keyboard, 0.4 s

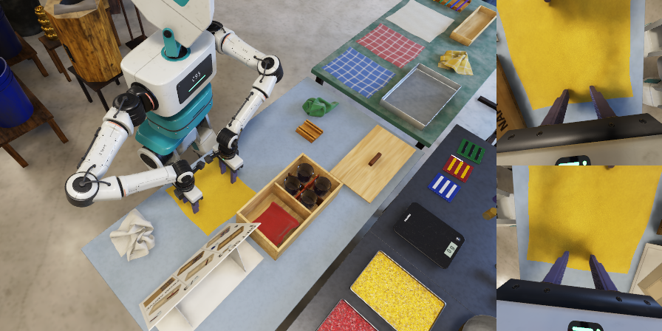R -186 1191 573, 0 100 0, 70 0 -72, 52. L -42 1192 714, 0 100 0, -69 0 72, 52. Base. Camera 1211, 3 84 54, 100 -4 0

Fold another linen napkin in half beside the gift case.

R> f5 s1 L> f3
